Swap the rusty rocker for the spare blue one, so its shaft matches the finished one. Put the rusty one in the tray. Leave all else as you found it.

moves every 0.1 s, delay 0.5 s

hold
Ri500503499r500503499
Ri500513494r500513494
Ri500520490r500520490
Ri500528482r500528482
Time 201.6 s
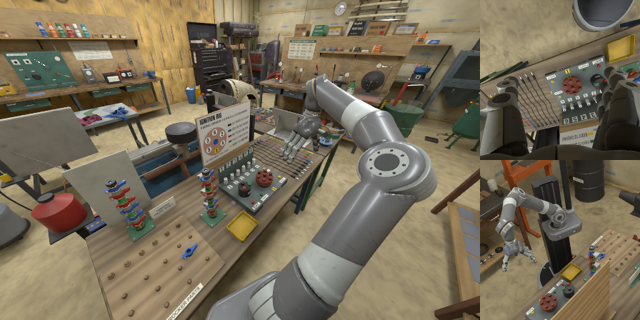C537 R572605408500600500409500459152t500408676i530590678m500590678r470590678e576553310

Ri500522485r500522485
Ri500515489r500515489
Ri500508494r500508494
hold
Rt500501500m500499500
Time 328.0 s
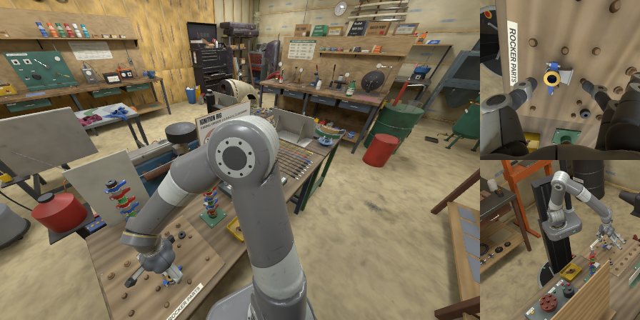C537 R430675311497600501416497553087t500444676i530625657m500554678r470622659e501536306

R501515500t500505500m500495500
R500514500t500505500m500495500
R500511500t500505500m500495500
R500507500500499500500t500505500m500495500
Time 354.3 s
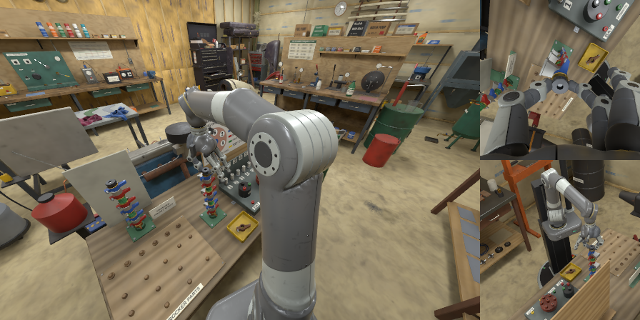C537 R462610382500600500591500458025t500475675i530595676m500523677r470595677e517532300

Rt500516494m500476491
Rt500503499m500496499
Rt500499500m500501500
Rt500498500m500502500
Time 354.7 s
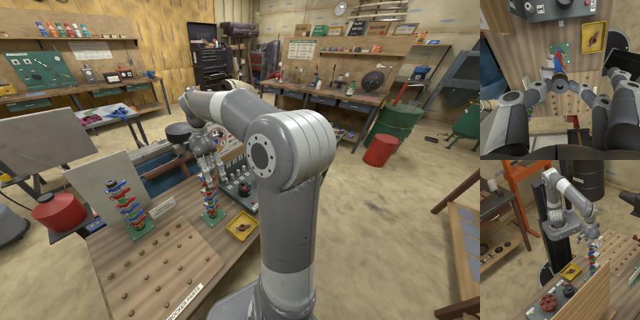C537 R462610382499600500561500421025t500475675i530595676m500523677r470595677e516531300

Rt500497500m500503500
R501500500500496500500t500496500i500505497m500504500r500506497
R501500500500479500500t500495500i500517491m500504500r500517491
R500500500500461500500i500517491r500519489
R500500500500453500500i500516490m500502500r500516490e505501504
R500500500500451500500t500499500i500512491r500513490
R500500501500451500500i500510492r500511491
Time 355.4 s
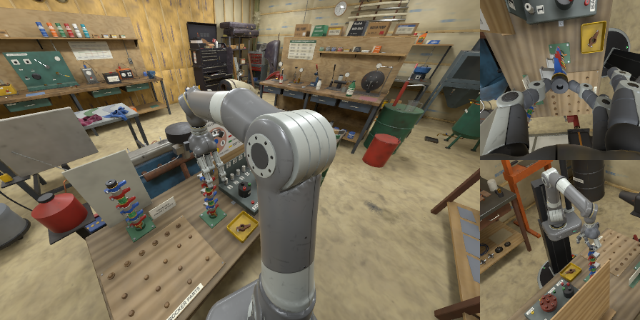C537 R462610382499600500561500421030t500472676i530595676m500526678r470595677e516532300

R499500500500452500500i500509492r500509493
R500500500500452500500i500506495
R501500500500451500500
R500500500500451501500
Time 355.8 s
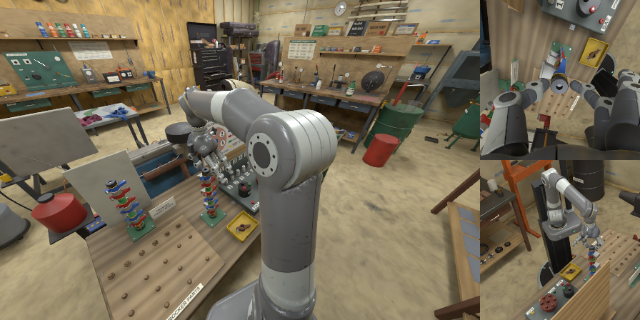C537 R462610382500600500592500461039t500468676i530612667m500530678r470612667e517532301

R499500500500452501500e506501504
R499500500500452500500
R500500501500452500500
R500500500500452500500
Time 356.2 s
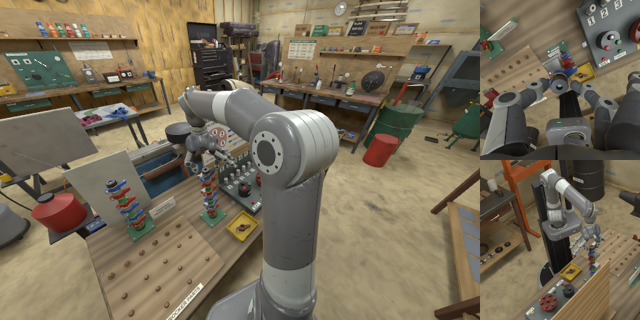C537 R462610382500600500594500534039t500467676i530623658m500530678r470624658e518532302

R500499500500451500500
R500500500500451500500
R500500500500452500500e507502505
R500500499500452500500
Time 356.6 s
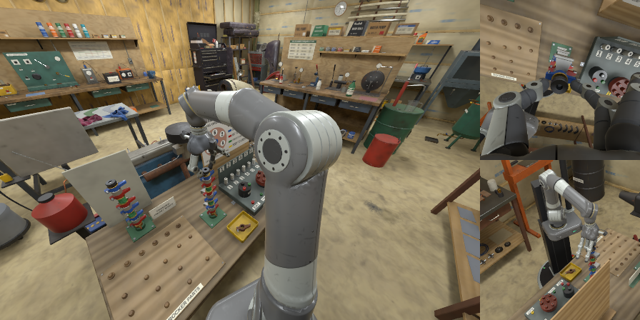C537 R462610382500600500545500589039t500467676i530625657m500530678r470624657e520532303

R500500500500452500500
R500500500500452500500
R500500500500451500500e508503506
R500500499500450500500
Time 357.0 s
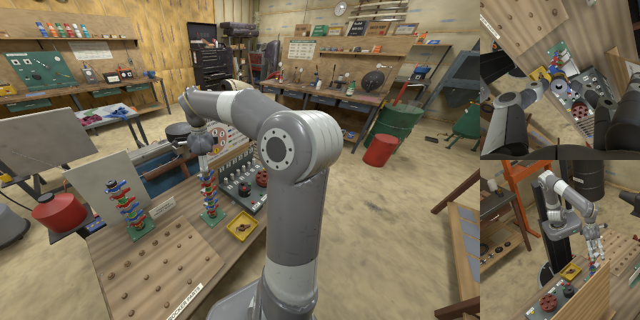C537 R462610383500600500471500596039t500467676i530625657m500530678r470624657e522533304

R500500500500450500500
R500500499500449500500
R500500499500449500500e511504509
R501500500500450500500
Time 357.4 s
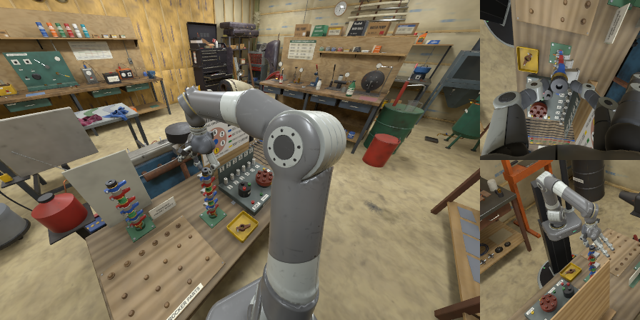C537 R462610382500600500414500550039t500467676i530625657m500530678r470624657e524534306

R501500501500450500500
R500500500500449500500
R500500499500450500500e513509514
R500500499500467500500
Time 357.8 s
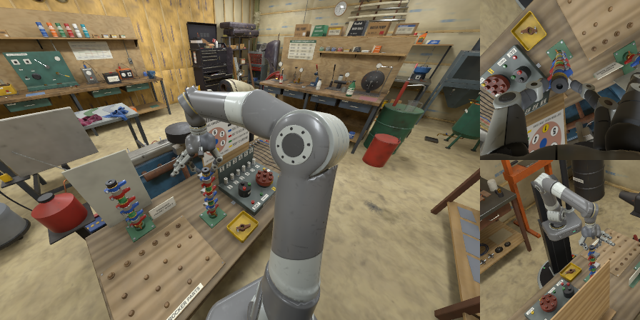C537 R462610382500600500403500474039t500467676i530625657m500530678r470624657e528535309

R500500501500488500500
Re502502503
hold
hold
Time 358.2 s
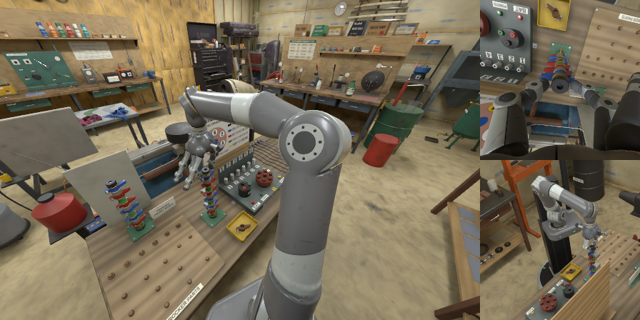C537 R462610382500600500450500413039t500467676i530625657m500530678r470624657e533537313

R500499499t500502500m500498500
Rt500505500m500496500
hold
R500500500t500505500m500496500
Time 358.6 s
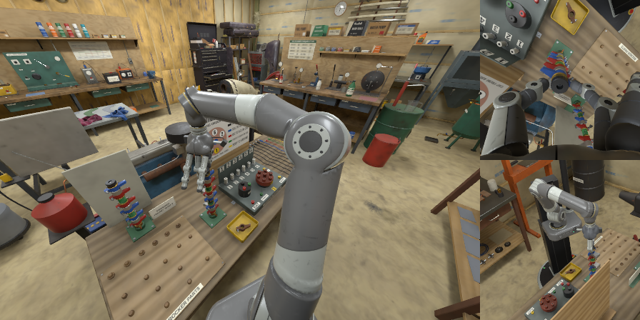C537 R462610382500600500478500402039t500467676i530625657m500530678r470624657e536539316

Rt500505500m500496500
R499500500500503500500t500499500m500496500
R499500500500521500500t500499500m500496500
R499500499500541500500t500506499m500493498
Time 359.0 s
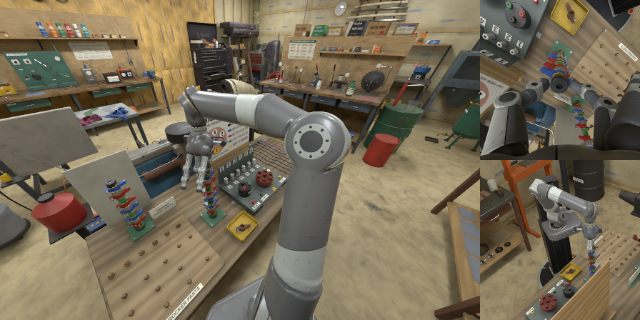C537 R462610382500600500478500402037t500469676i530625657m500529678r470624657e536539316

R500500500500550500500t500517494i500496503m500478491r500497503
R500500500500551500500t500527489i500493506m500466483r500493506e491494491
R500500500500551500500t500528488i500493506m500464482r500491507
R500499500500551500500i500492506r500490508
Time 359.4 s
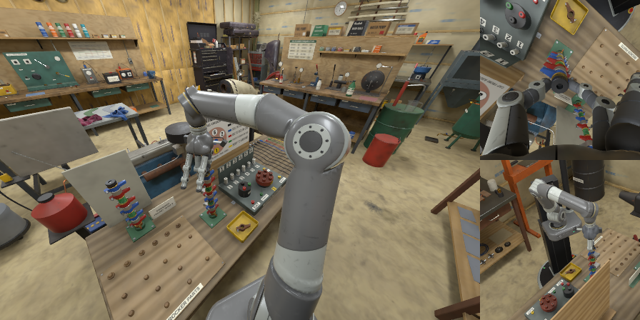C537 R462610382500600500476500403029t500472676i530625657m500525678r470624657e536539316

R499499499500551500500i500492506m500464483r500493505
R499499499500551500500i500492506r500496503
R499499499500551500500i500492505e493498494
R499499499500551500500i500492505
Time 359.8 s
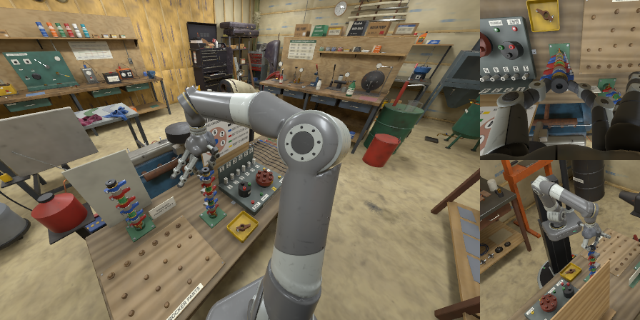C537 R462610382500600500413500450025t500474675i530620661m500522677r470620662e530536311

R499499500500550500500i500493504
R499499499500549500500i500493504
R499499499500549500500
R499499500500548500500i500494503r500499500
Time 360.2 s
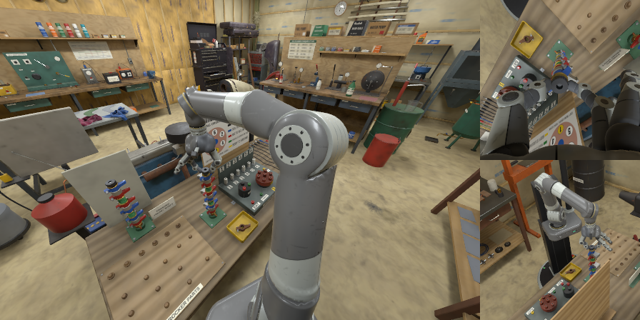C537 R462610382500600500401500517025t500474675i530612667m500522677r470608670e526534308

R499499500500548500500e497499498
R499499500500549500500
R499499500500549500500i500497501r500496502
R499499500500548500500t500527489i500497501r500493504
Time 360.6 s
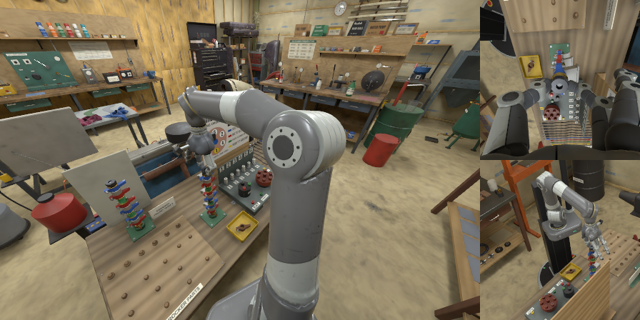C537 R462610382500600500442500582025t500474675i530604672m500522677r470609670e523533305

R499499500500548500500
R499499500500549500500i500498501r500494503
R499499500500549500500
R499499500500548500500e499500500
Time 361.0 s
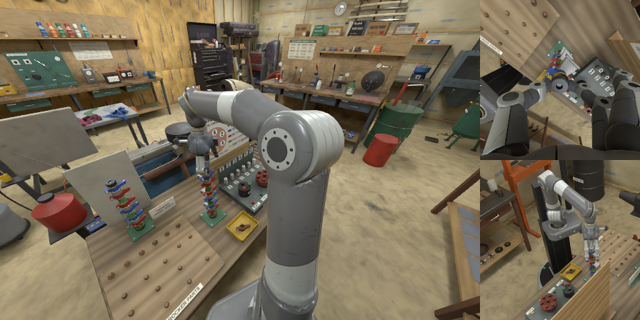C537 R462610382500600500514500599025t500474675i530598675m500522677r470607670e521533304

R499499500500548500500t500526489r500497501
R500499501500549500500
R500499500500549500500
R500499500500549501500m500463482r500498501
